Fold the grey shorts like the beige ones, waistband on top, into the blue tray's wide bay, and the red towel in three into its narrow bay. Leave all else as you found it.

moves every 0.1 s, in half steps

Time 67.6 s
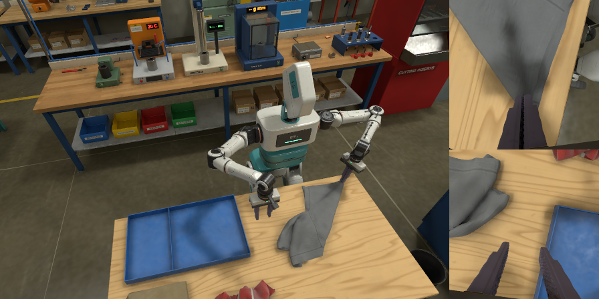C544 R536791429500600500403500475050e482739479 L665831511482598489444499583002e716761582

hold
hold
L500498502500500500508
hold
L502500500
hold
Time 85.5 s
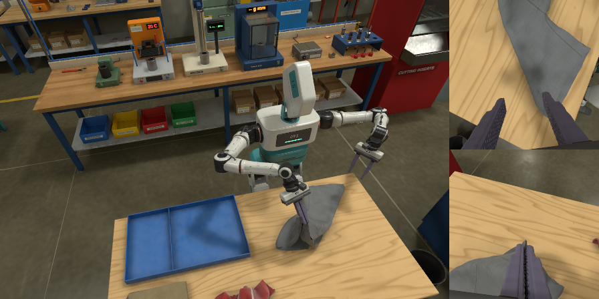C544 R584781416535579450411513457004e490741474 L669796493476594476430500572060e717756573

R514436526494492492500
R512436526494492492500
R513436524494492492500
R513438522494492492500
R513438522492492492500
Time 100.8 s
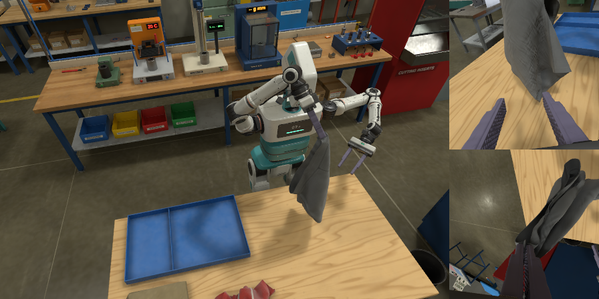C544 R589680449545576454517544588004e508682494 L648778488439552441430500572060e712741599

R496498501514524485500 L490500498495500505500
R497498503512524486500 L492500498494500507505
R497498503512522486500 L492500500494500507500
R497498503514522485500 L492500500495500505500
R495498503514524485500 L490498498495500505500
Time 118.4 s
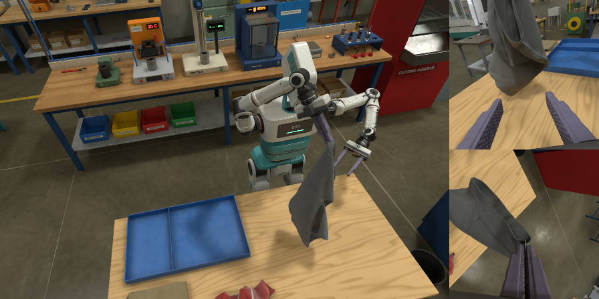C544 R594681441545576454565437458004e514678498 L642778486432534435431500572070e711742601

hold
hold
hold
hold
hold
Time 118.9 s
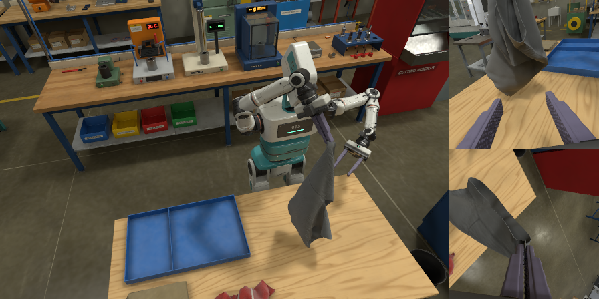C544 R594681441545576454565437458004e514678498 L642778486432534435431500572070e711742601

hold
hold
hold
hold
hold
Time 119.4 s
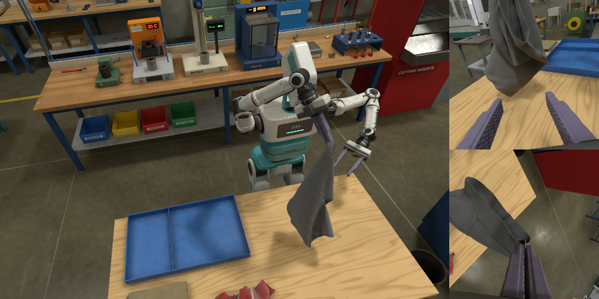C544 R594681441545576454565437458004e514678498 L642778486432534435431500572070e711742601

hold
hold
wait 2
L487492486
L474482473
L466480469500502500500
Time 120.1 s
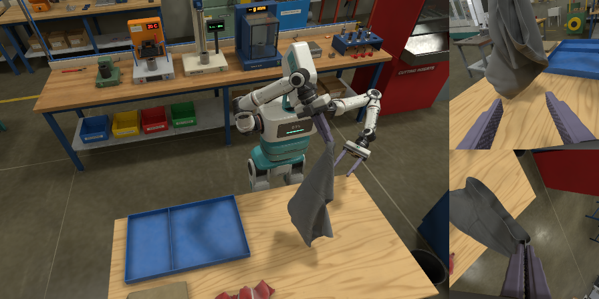C544 R594681441545576453565437458004e514678498 L639776484432534435431500572070e713742596

L466480469500502500497
L466480469
L467478467
R500498500500500498500 L467478467498500500500
L466478469
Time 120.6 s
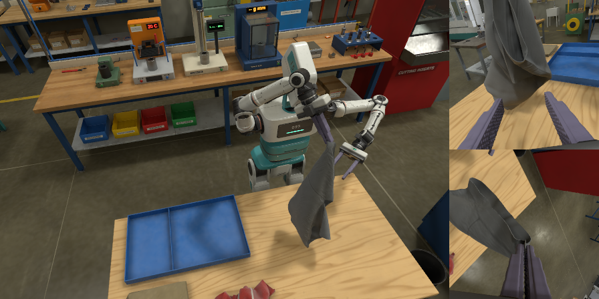C544 R594681441545576454565436458004e514678498 L630771475432534436432500573067e716743581

L466478469
L468478470500502500500
L468480470
L466480469
L466480469
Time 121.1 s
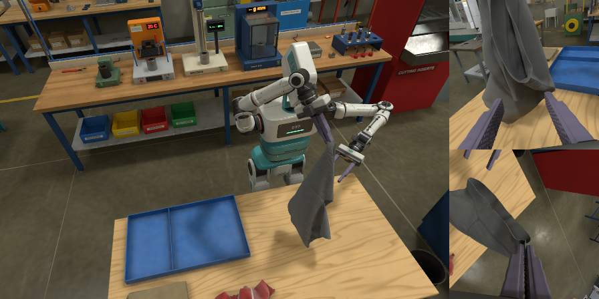C544 R594681441545576454565436458004e514679498 L621765466431534436433501574067e717742566

L468480470500500500497e491484444
L468480470
L470480472
L482488483
L495496495
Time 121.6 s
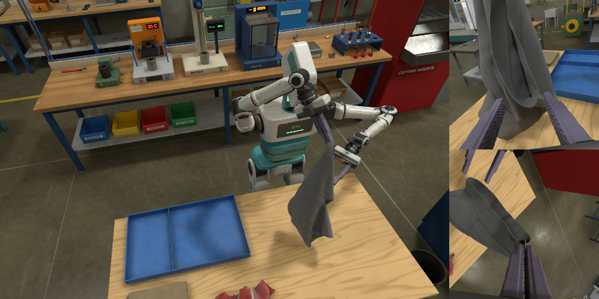C544 R594681441545576454565436458004e513678498 L613760459431535437433501574064e715739553

R500498502 L502500500500502502500
L502500500
L500500500500500500500
hold
hold
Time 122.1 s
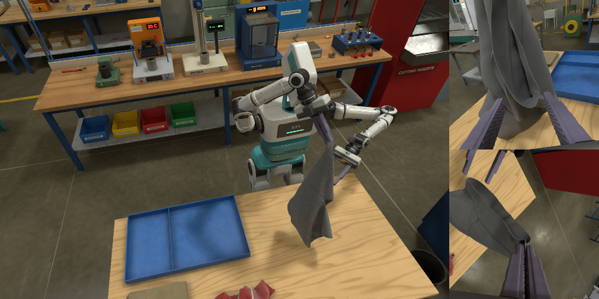C544 R594681441545576454565436458004e513678498 L613760458430534437433500574064e715739553

hold
hold
hold
hold
hold
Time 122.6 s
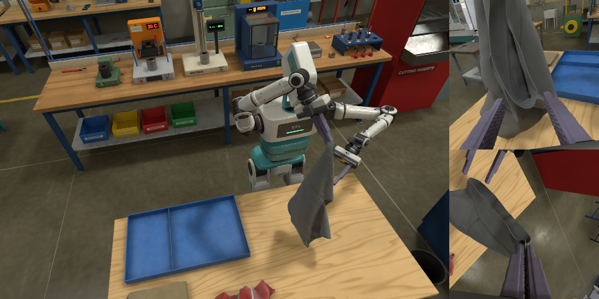C544 R594681441545576454565436458004e513678498 L613760459430534437433500574064e715739553

hold
hold
hold
L492504492
L481510485
L478512482
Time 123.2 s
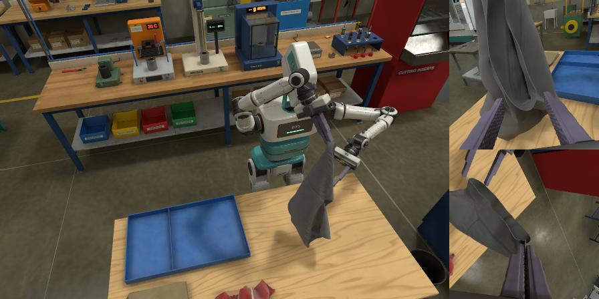C544 R594681441545576454565436458004e513678498 L611761457430534437433500574064e714740550

L478510482
L478510482
L477510484
L480510483
L482510483
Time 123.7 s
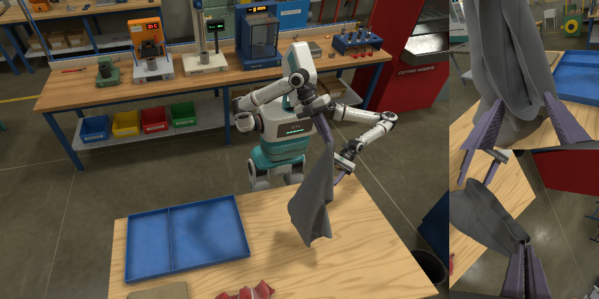C544 R594681441545576454565436458004e513678498 L605764452430534437433500574064e711741541

L488506491
hold
hold
hold
hold
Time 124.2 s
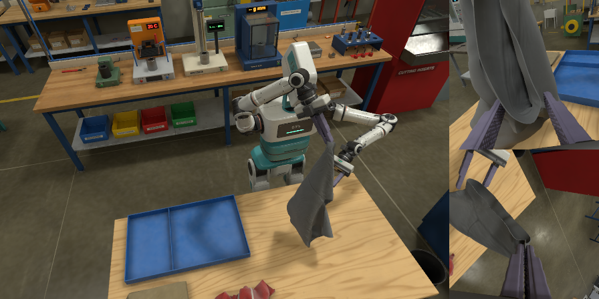C544 R594681441545576454565436458004e513678498 L604765451430534437433500574064e710742539

hold
hold
hold
L500500500500500500488
hold
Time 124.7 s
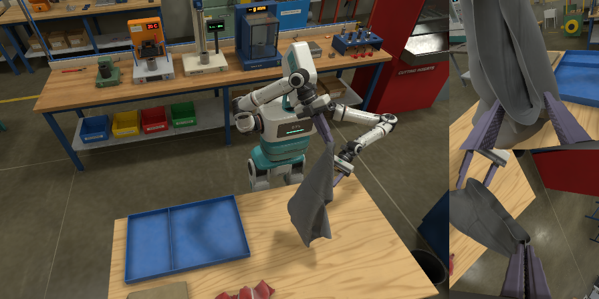C544 R594681441545576454565436458004e513678498 L604765451430534437433500574064e710742539

hold
hold
hold
hold
L500500500500500500490
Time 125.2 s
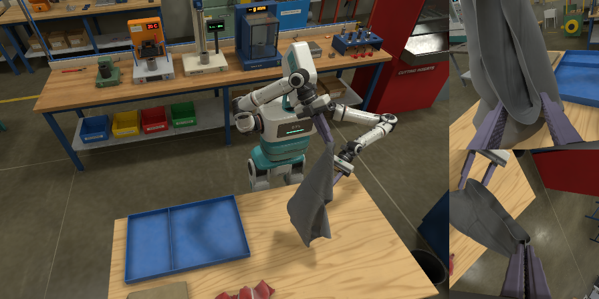C544 R594681441545576454565436458004e513678498 L604765451430534437433500574052e710742539

hold
hold
hold
hold
hold
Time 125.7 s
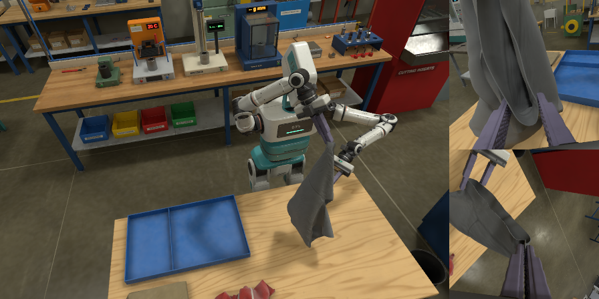C544 R594681441545576454565436458004e513678498 L604765451430534437433500574042e710742539

hold
hold
hold
hold
hold
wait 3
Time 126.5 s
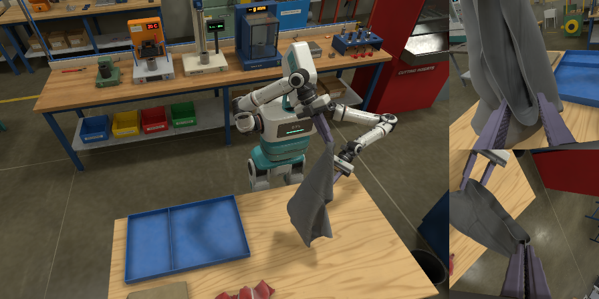C544 R594681441545576454565436458004e513678498 L604765451430534437433500574042e710742539

hold
hold
hold
hold
hold
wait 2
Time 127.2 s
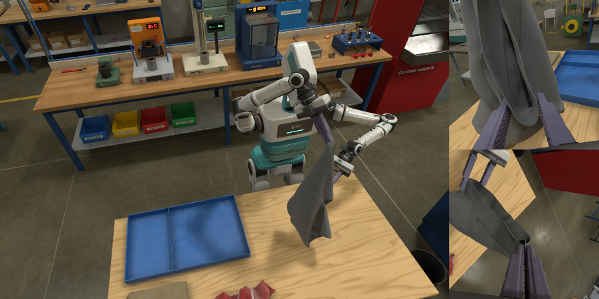C544 R594681441545576454565436458004e513678498 L604765451430534437433500574042e710742539

hold
hold
hold
hold
hold
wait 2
